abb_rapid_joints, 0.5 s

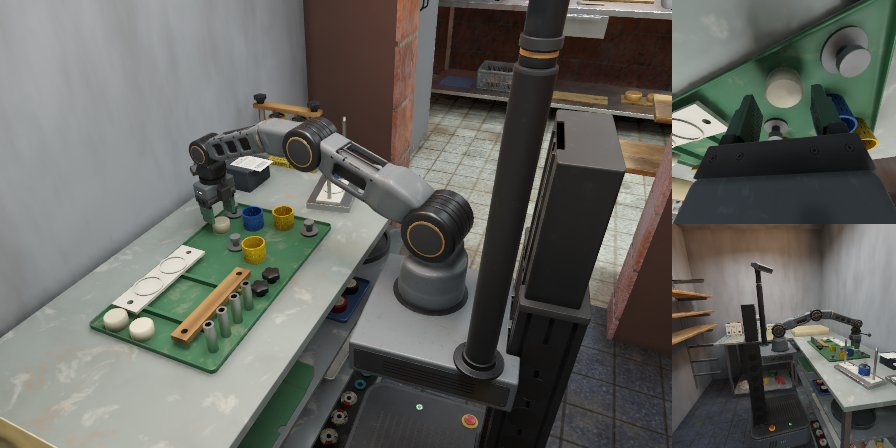R joints 13 64 48 0 68 5, 668 -140 860, 0 -1 -100, -30 -95 1, 61. Torso joints 466. Base. Camera -45 834 1575, 30 -78 -55, -94 -34 -2
MoveAbsJ [12.9,63.7,47.6,-0.3,68.5,4.7], vmax, fine, tool0;
g_MoveTo 61.2;
Set_torso [465.6];
Set_base [0.0,0.0,0.0];

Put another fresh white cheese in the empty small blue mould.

MoveAbsJ [13.1,66.3,46.9,0.4,66.8,4.2], vmax, fine, tool0;
g_MoveTo 47.2;
Set_base [0.1,0.0,0.0];
